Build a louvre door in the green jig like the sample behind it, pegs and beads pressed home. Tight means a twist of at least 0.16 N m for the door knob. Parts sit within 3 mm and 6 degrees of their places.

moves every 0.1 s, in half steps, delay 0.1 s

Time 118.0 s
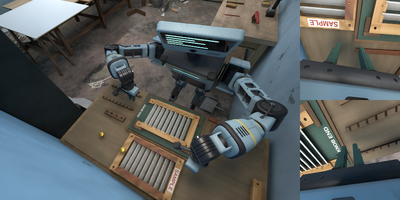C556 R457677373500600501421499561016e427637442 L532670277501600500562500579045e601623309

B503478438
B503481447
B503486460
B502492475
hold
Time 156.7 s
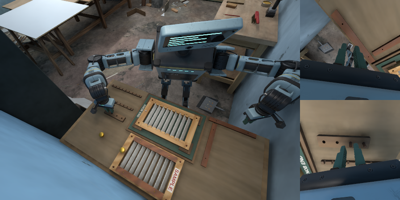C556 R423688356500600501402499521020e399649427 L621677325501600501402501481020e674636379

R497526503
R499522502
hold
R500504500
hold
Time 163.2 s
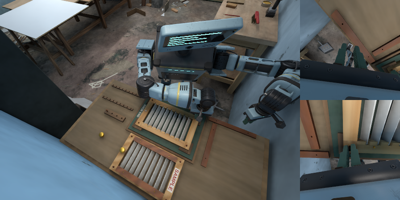C556 R559689340499600500402499521009e485637362 L621677325501600501402501481020e674636379

hold
R500488500
R500478500
R500482500
hold
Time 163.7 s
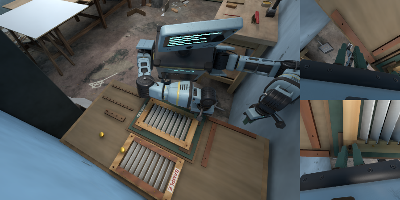C556 R559687340499600500402499521014e485636362 L621677325501600501402501481020e674636379

hold
R502500501
hold
hold
R498500499500500500486
hold
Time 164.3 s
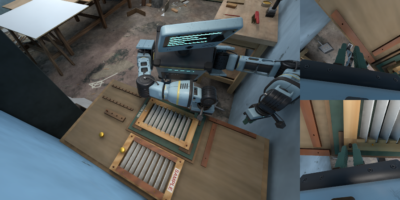C556 R559686340499600500402499521014e486636362 L621677325500600501402501481020e674636379

R500500500
hold
R500502500
R500506500
R500512500
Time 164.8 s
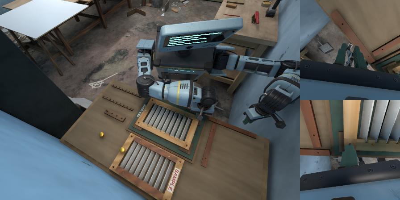C556 R559686340499600500402499521000e486636362 L621677325501600501402501481020e674636379

R500518500
R500524500e501506498
R500530500e501506498
R500536500
hold
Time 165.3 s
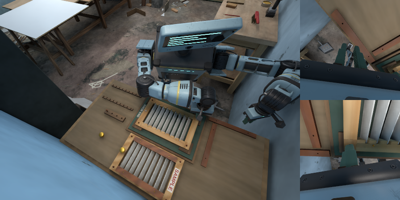C556 R559687340500600499402500521000e485636362 L621677326501600500402501481020e674636379

R498526499503500503500
R500506500
R500494500
R500492500
hold
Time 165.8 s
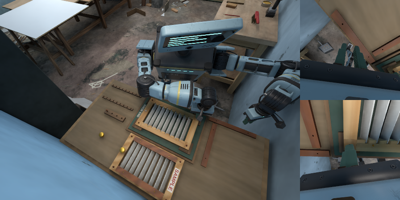C556 R559687340499600501402499521000e486635363 L621677325500600501402501481020e674636379

hold
hold
R500494500500500500520
R497486500
R479472503
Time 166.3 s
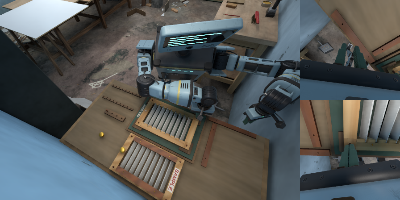C556 R559685340499600501402499521007e486635363 L621677325500600501402501481020e674636379

R454462506
R419460510
R392466517
R380476519
R374482520
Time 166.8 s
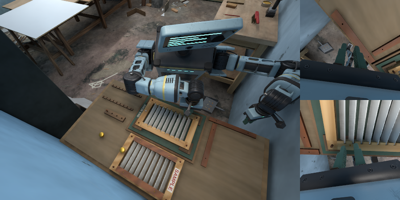C556 R539676343499600500402499521020e470630364 L621677325500600501402501481020e674636379

R372486518
R372490518
R374494520
R374496520
R372498518e400512573
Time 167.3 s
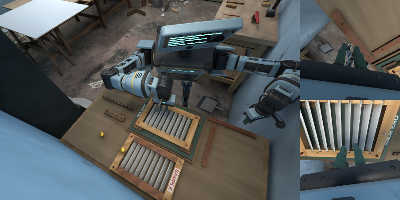C556 R505673348499600500402499521020e438632375 L621677325500600501402500481020e674636379

R372500518
R374502520
R375504518
R374506517
R372508518e441520592
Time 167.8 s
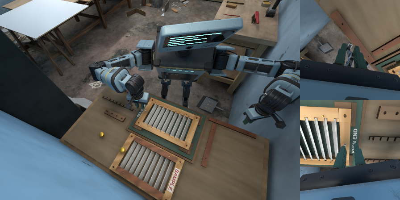C556 R471673352499600501402499521020e414637396 L621677325500600501402500481020e674636379

R374512520
R374514520
R377518520
R378524518
R381532518
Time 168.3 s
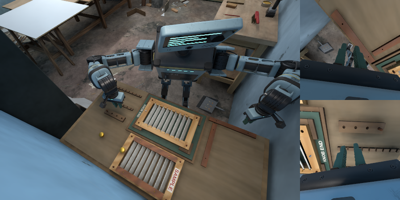C556 R436677357500600501402500521020e402644420 L621677325500600500402501481020e674636379

R389540517
R417546512
R450546507
R479530503
R494510501
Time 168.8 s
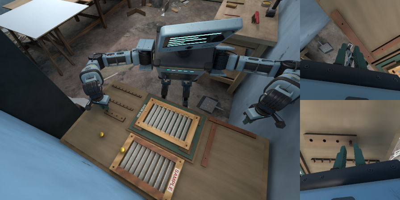C556 R414688361500600501402500521020e398649433 L621677325500600500402501481020e674636379

hold
hold
R501510498
R501522498
R502526501
R502522501
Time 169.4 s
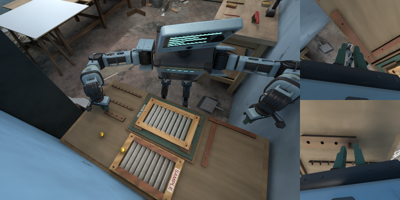C556 R414691360499600501402499521020e398650434 L621677325500600501402501481020e674636379

R500512500
hold
hold
R500500500500500500480
hold
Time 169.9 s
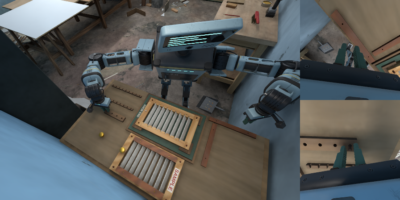C556 R414694361499600501402499521020e398651435 L621677325501600501402501481020e674636379

hold
hold
R500496500
R500478500e500488500 Le500500500
R504458498
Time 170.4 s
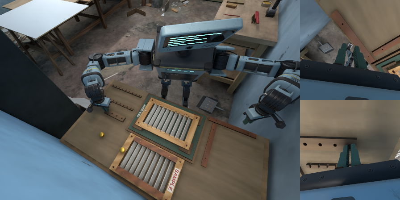C556 R414693361499600501402499521006e398651435 L621677325501600501402501481020e674636379

R522446490
R545446480
R574454468500500500500
R596466457
R605478452e524476421
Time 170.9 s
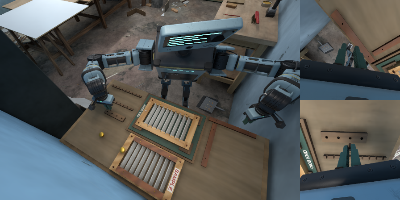C556 R426680355499600501402499521006e399646427 L621677325501600501402501481020e674636379

R608486452
R609492453
R609500453
R608508452
R600514456
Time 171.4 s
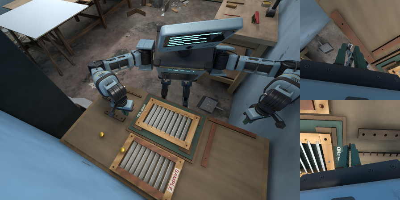C556 R456678343499600501402499521006e409641404 L621677325501600501402501481020e674636379

R575520466e539494447
R549522479e525500466
R522514490e513502485
Re504500495
hold
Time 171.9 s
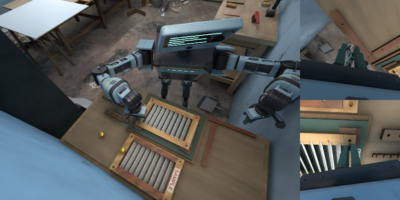C556 R471682336499600501402499521006e418641390 L621677325501600501402501481020e674636379

hold
hold
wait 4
R498502499
R497504495
R496508492
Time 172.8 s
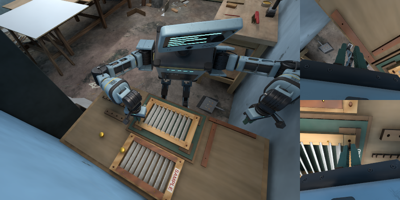C556 R470682336499600501402499521006e418641390 L621677325501600501402501481020e674636379

R499508492
R501508496
R500510500
R500510500
R498510499
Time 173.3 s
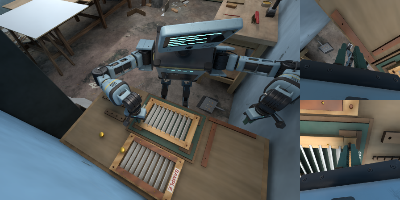C556 R470685335499600501402499521006e418642390 L621677325500600501402501481020e674636379

R498510499
R500510500
R500510500
R500512500
R500512500
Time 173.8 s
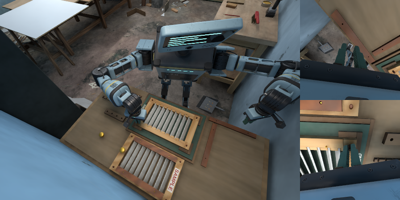C556 R470687335499600501402499521006e418643390 L621677325500600501402501481020e674636379

R500510500
hold
hold
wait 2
R500500500500500500510
R500500500500500500508
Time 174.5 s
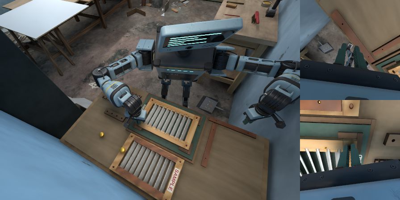C556 R470689335499600501402499521006e418644390 L621677325500600501402501481020e674636379

hold
hold
hold
R500490500
R500478500
R500480500
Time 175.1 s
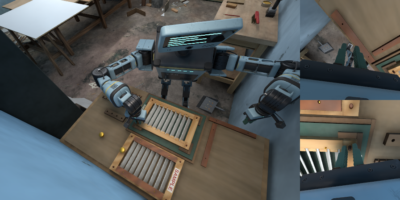C556 R470688335499600501402499521014e418644390 L621677325501600501402501481020e674636379

hold
R500500500
hold
R500500500500500500486
hold
hold
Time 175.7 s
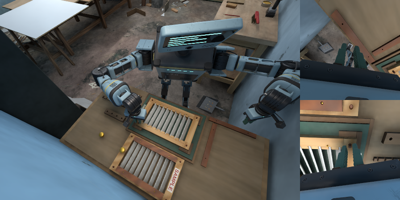C556 R470686335499600501402499521009e418643390 L621677325501600501402501481020e674636379

hold
hold
R500504500
R500508500
R500514500
R500520500
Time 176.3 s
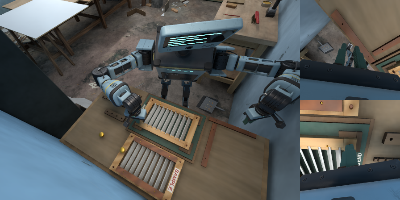C556 R470687335499600501402499521000e418643390 L621677325501600501402501481020e674636379

R499528502
R499536502
R500536500
hold
R500520500
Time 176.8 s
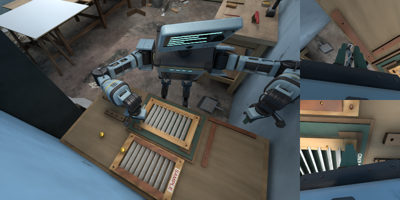C556 R470687335499600499402500521000e418644390 L622677326500600500402500481020e674636379

R499500502
R500494500
R500494500
hold
hold
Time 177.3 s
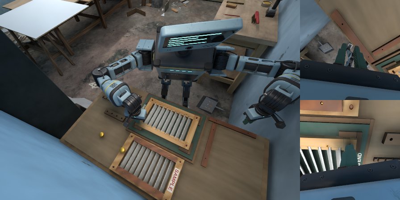C556 R470686335499600501402499521000e418644390 L621677325501600501402501481020e674637379

R500494500500500500540
R496488499500498500540
R480480493500482500540
R458478488500464500531
R432482482500446500500
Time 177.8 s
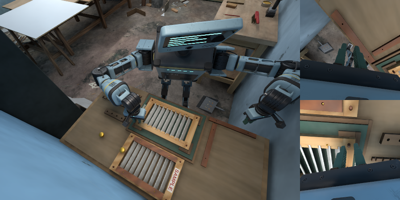C556 R468684334499600501401499516028e418643390 L621677325500600500402501481020e674636379

R414488478500432500500
R407494477500424500500e485498524
R407498477500422500500
R410500477500422500500
R411504478500422500500
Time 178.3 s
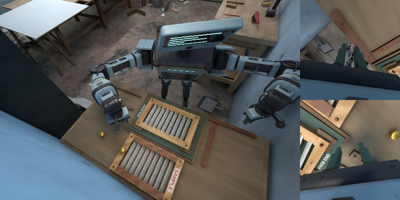C556 R446681328500600501411500455044e414643396 L621677325500600500402501481020e674636379

R411508478499422502500
R411514478499422502500
R413524477500422500500
R417532478500426500500
R438538484499440502500
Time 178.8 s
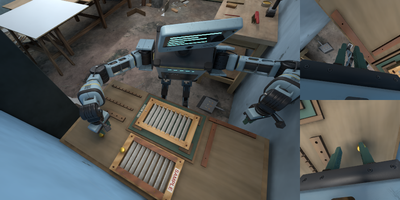C556 R422684322500600501463501407044e413645396 L621677325500600500402501481020e674636379

R461538491499456502500
R483524496499476502500
hold
hold
hold
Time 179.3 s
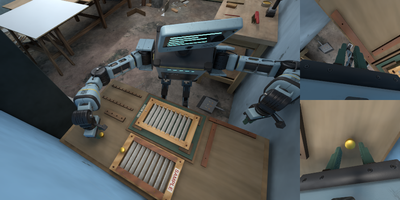C556 R412691319500600501496501400044e413648395 L621677325500600501402501481020e674636379

hold
hold
R500516500
R501530498
R500534500501500498500
R500528500
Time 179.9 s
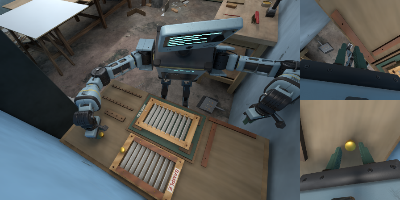C556 R413694319500600501496501400044e413649396 L621677325500600501402501481020e674636379

R500516500
hold
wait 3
R500500500500500500460
R500500500500500500460
R500502500500500500460
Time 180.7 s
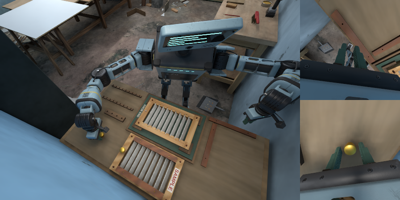C556 R413698319500600501496501400043e413651396 L621677325501600501402501481020e674636379

R500502500500500500470
hold
hold
R500494500
R500484500
R506468502500492500500
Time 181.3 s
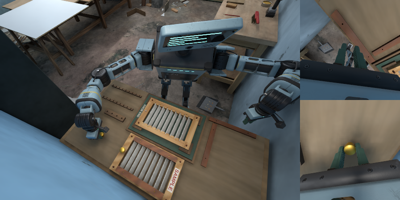C556 R413697319500600501496501400029e413650396 L621677325501600501402501481020e674636379

R515456507500476500500
R534450515500460500500e494474513
R559450529500444500500
R574456539500434500500
R579468543500430500500
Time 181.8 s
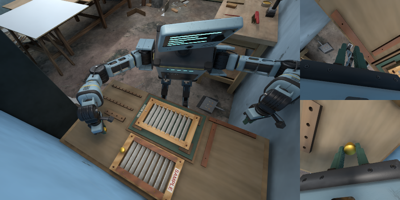C556 R422685324500600501531501405029e412645398 L621677325501600501402501481020e674636379

R580476541500430500500
R580482541501432498500
R582486540501430498500
R583490541501430498500
R583492541501430498500e502494494
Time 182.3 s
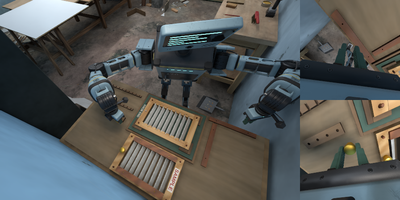C556 R444680336499600501583501444029e409644402 L621677325501600501402501481020e674636379

R582494542500430500500e506492492
R582498542500430500500e510496485
R585500542501430498500e512498479
R585506542501432498500e516498474
R585510542500434500500
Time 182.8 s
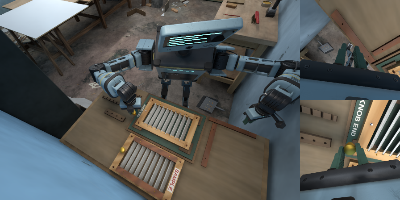C556 R466679347499600501600500507029e411643399 L621677325501600500402501481020e674636379

R574516539500442500500
R553520526501456498500
R530518514501474498500
R513510506
R503502503500498500500
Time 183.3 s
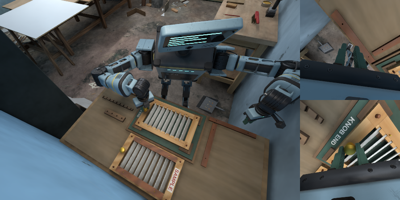C556 R481684355500600501589500546029e416645393 L621677325501600501402501481020e674636379

hold
hold
R498504499
R498512499502500501500
R498514499
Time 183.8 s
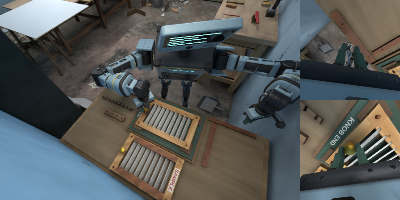C556 R481684355499600501589500546029e416645392 L621677325501600501402501481020e674636379

R500512500
hold
hold
R500502500500548500500e497494503
R500502500498596499500
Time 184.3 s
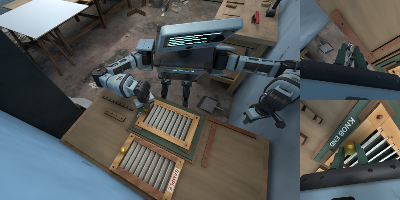C556 R481686355499600501590500543029e416646392 L621677325500600501402501481020e674636379

R499502502498614499500
R499502502500616500500e499488504
R500502500500618500500
R500502500500618500500
R500502500500616500500e499492502
